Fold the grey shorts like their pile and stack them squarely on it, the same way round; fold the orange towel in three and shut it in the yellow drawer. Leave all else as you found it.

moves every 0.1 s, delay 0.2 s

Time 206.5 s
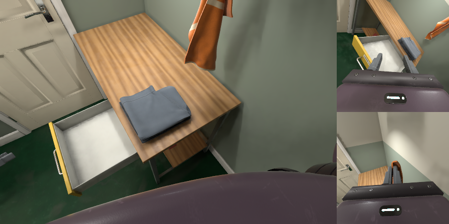C557 R538517407480522595598500520003e608539306 L369638295545540580582446482060e375547204 E486557

hold
hold
hold
hold
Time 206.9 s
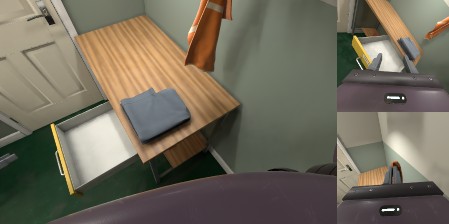C557 R539519407480522595598500520003e609540306 L369640295545540580582446481060e375549205 E486557

hold
hold
hold
hold
hold
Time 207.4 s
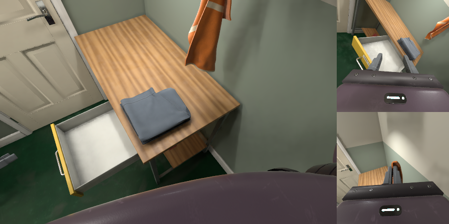C557 R539519407480522595598500520003e609540306 L369639295545540580582446481060e375549205 E486557

hold
hold
Re495511506
Re492517510
Re490520511
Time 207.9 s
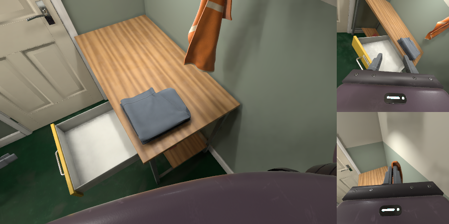C557 R539518407480522596598500520003e609540306 L369639295545540580582446481060e375548205 E486557

Re489520512
Re487523513
Re483524513
Re482522512
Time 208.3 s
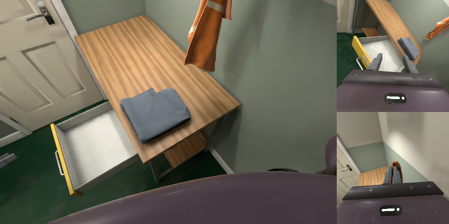C557 R538518407480522595598500521003e605548310 L369639295545540580582446481060e375548204 E486557

Re480523512
Re477523512
Re473524512
Re471522511
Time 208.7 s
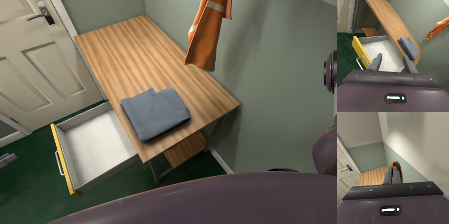C557 R539518407480522595598500521003e597558315 L369639295545540580582446481060e375548204 E486557

R501499499e469522510
Re466521509
Re464519508
Re465517506
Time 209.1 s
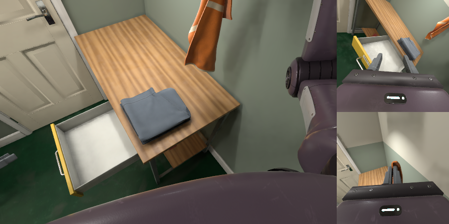C557 R539518407480522595598500521003e585568320 L369639295545540580582446481060e375548204 E486557

Re465515504
Re455517503
Re463513500
Re477510498
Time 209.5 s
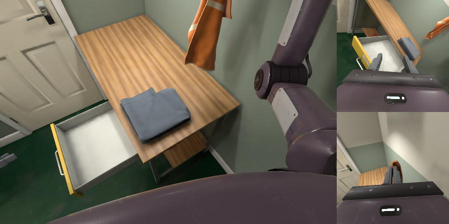C557 R539518407480522595598500521003e569575322 L369639295545540580582446481060e375548204 E486557

Re491506498
hold
R503499498
hold
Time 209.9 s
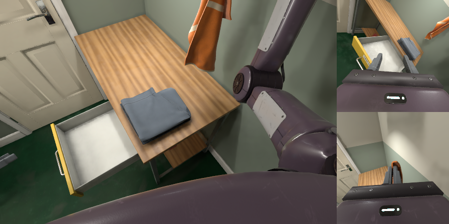C557 R539519407480522595598500520003e558579322 L369639295545540580582446481060e375548204 E486557

hold
hold
hold
L501499499
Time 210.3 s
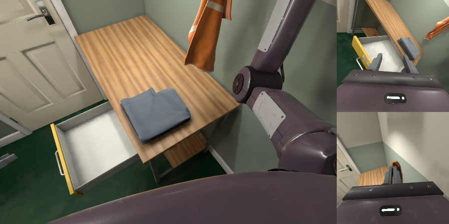C557 R539519407480522595598500520003e557579322 L369639295545540580582446481060e375548204 E486557

R500499495500500502500 L504496500
R496500491499501505500 L509492502501502502500
R493501488497503508500 L513488505502504503503
R491502486496503510500 L516486506503505503500
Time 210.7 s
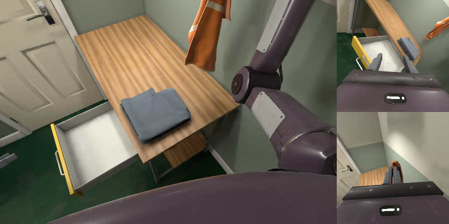C557 R538519406480522595598502520003e557579322 L370638295545540580582446481060e375548204 E486557

R489502485497503511500 L518484506503505503500
R488502484496504511500 L519483507503505504500
R488502482495504512500 L521482507504506504500
R487502481496504514500 L522480508504507504500
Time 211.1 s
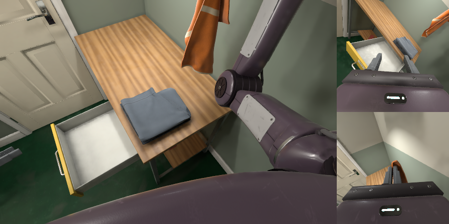C557 R533520401481524595597518515003e546581320 L377632299549539578583451473063e376544203 E486557

R486503481496505514500 L523480508504507504504
R485503480495505515500 L524479509504507505500
R484503479494505516500 L525478509504507505500
R483503479495505516500 L525477509504508505500
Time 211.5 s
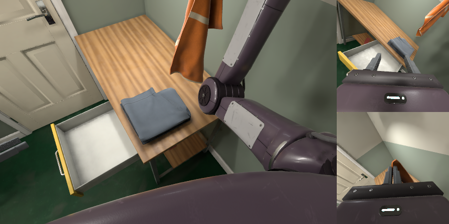C557 R527521394482527595593536507003e535583317 L385625302553537576583457463067e377540201 E486557

R483503479495505516500 L526477509504508505503
R483503478495505516500 L527477510504508505500
R483503478494504516500e499509495 L526477510505507505500
R483504478494504516500e504510496 L526477510505507505500
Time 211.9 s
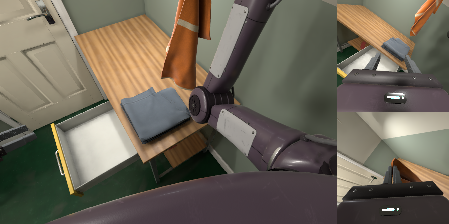C557 R518523384483531593580560495003e529586313 L397614308560537571580467450070e378536200 E486557

R483504479495505516500e503507497 L526477509504508505504
R483503479495505516500e502505497 L526477509504508505500
R483503479495505516500e502503498 L525478509504507505500
R484503479495505515500e501502498 L525478509504507505500
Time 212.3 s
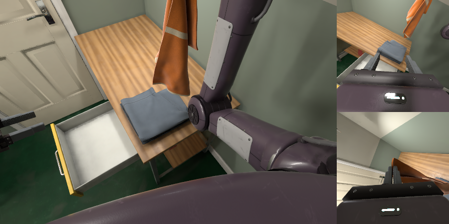C557 R509525374481535592562577484003e529589310 L408604313565538566576478439074e378534200 E486557

R484503480495504515500e501502499 L524479508504507505503
R484503481495504515500e506501502 L523480508504507504500
R486502482495504514500e506501503 L522480508504507504500
R487502483496504513500e502500501 L521481507504506504500
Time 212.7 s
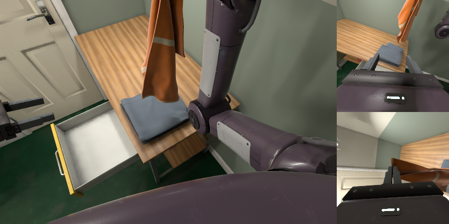C557 R501526366479538590541587473003e529591309 L418595317569539561570487430077e378535201 E486557

R487502484496503512500e499499500 L520483506503506504500
R488502484496503511500e499499500 L518485506503505504500
R490500486497503510500e507497505 L516486505503504503503
R491500488497503509500e521494512 L514487504502504503500
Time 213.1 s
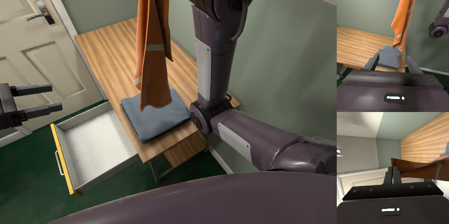C557 R495528358477540589522591465003e530591310 L427588321572540557563495423077e376539203 E486557

R495502492498502506500e523494512 L511490503502503502500
Re512498506
hold
L501499498
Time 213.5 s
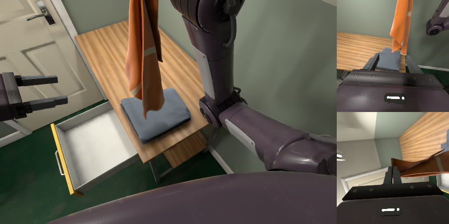C557 R491529354477541588511591461003e537589313 L432583323573541554560500420079e375545206 E486557

hold
R501499498
R502499499500500501500
hold
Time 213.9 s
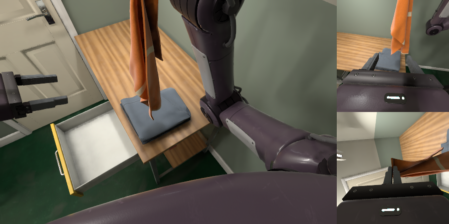C557 R491528354476540588511591461003e537589314 L432583323573540554560500420080e375545206 E486557

hold
hold
hold
hold
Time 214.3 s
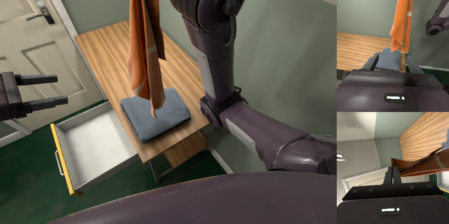C557 R491528354476540588510591461003e537589314 L432583323573541554560500420080e375545206 E486557

R503499499
R504499499
Re504499501
hold
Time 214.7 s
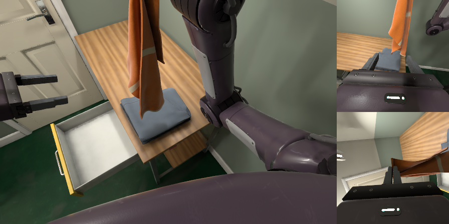C557 R491528354476540588511591461003e537589314 L432583323573540554560500420080e375545206 E486557

hold
hold
hold
hold
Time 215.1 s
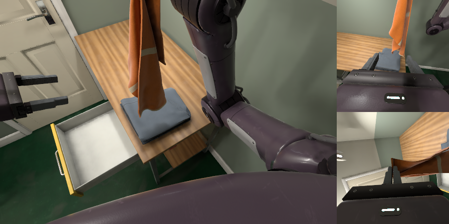C557 R491529354476540588511591461003e538589314 L432583323573541554560500420080e375545206 E486557

hold
hold
hold
hold
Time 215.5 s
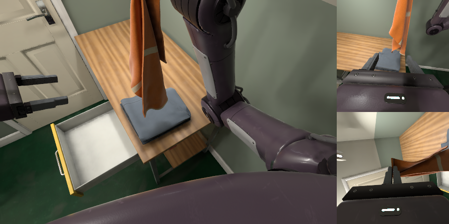C557 R491529354476540588511591461003e538589314 L432583323573540554560500420080e375545206 E486557

hold
hold
hold
hold
